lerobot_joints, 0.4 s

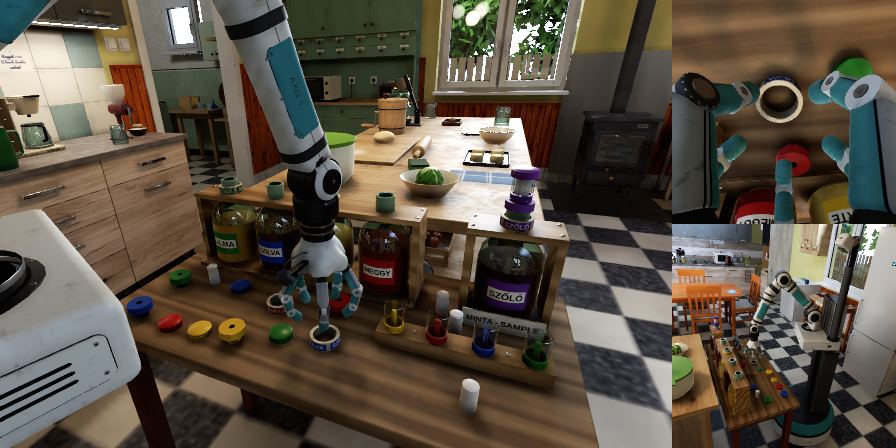R joints -4 38 120 1 21 -48, 493 30 78, 0 0 -100, 63 77 0, 78, tips 0 -47 146, 45 -15 146, 28 38 147, -28 38 147, -45 -14 147. Torso joints 693. Base. Camera 117 -390 491, 65 65 -40, 69 -72 -3
{"j1.pos": -3.8, "j2.pos": 38.4, "j3.pos": 120.2, "j4.pos": 0.9, "j5.pos": 21.5, "j6.pos": -47.7, "grip.pos": 49, "thumb_x.pos": 0.0, "thumb_y.pos": -47.1, "thumb_z.pos": 146.4, "index_x.pos": 44.8, "index_y.pos": -14.8, "index_z.pos": 146.1, "middle_x.pos": 27.5, "middle_y.pos": 38.3, "middle_z.pos": 146.5, "ring_x.pos": -27.5, "ring_y.pos": 37.8, "ring_z.pos": 146.7, "little_x.pos": -44.7, "little_y.pos": -14.4, "little_z.pos": 146.6, "t1.pos": 693.3, "forward.pos": 0.0, "left.pos": 0.0, "turn_left.pos": 0.0}

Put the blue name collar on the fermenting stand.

{"j1.pos": -3.1, "j2.pos": 39.6, "j3.pos": 120.4, "j4.pos": 0.5, "j5.pos": 20.1, "j6.pos": -47.9, "grip.pos": 50, "thumb_x.pos": 0.0, "thumb_y.pos": -47.3, "thumb_z.pos": 146.4, "index_x.pos": 45.2, "index_y.pos": -15.2, "index_z.pos": 146.0, "middle_x.pos": 27.3, "middle_y.pos": 38.3, "middle_z.pos": 146.3, "ring_x.pos": -27.6, "ring_y.pos": 38.7, "ring_z.pos": 146.5, "little_x.pos": -45.2, "little_y.pos": -14.1, "little_z.pos": 146.1, "t1.pos": 693.3, "forward.pos": 0.0, "left.pos": -0.1, "turn_left.pos": 0.0}
